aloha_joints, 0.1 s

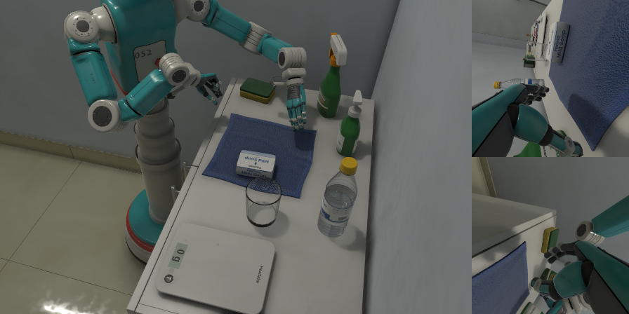R joints 51 10 -59 120 -120 78 112, 256 112 95, 51 42 -75, -73 67 -12, 30, tips 10 11 82, 15 51 83, 4 50 82, -7 27 44, -14 26 39. L joints 23 52 -5 98 65 -59 -48, 412 276 63, 40 21 -89, -66 74 -12, 63, tips 10 12 79, 14 -73 80, 2 -74 81, -9 -74 78, -19 -72 65. Torso joints 307. Camera 1060 -300 809, -60 35 -72, 50 86 1
[0.406, 0.903, -0.083, 1.705, 1.130, -1.026, -0.834, 1.00, 0.010, 0.012, 0.079, 0.014, -0.073, 0.080, 0.002, -0.074, 0.081, -0.009, -0.074, 0.078, -0.019, -0.072, 0.065, 0.886, 0.176, -1.022, 2.093, -2.099, 1.356, 1.958, 0.47, 0.010, 0.011, 0.082, 0.015, 0.051, 0.083, 0.004, 0.050, 0.082, -0.007, 0.027, 0.044, -0.014, 0.026, 0.039, 0.307]

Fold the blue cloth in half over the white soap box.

[0.244, 0.945, 0.011, 1.779, 1.079, -0.905, -0.865, 1.00, 0.010, 0.012, 0.079, 0.014, -0.073, 0.080, 0.002, -0.074, 0.081, -0.009, -0.074, 0.078, -0.019, -0.073, 0.065, 0.810, 0.093, -1.086, 1.994, -2.193, 1.282, 2.034, 0.47, 0.010, 0.011, 0.082, 0.015, 0.051, 0.083, 0.004, 0.051, 0.082, -0.007, 0.027, 0.044, -0.014, 0.026, 0.040, 0.307]
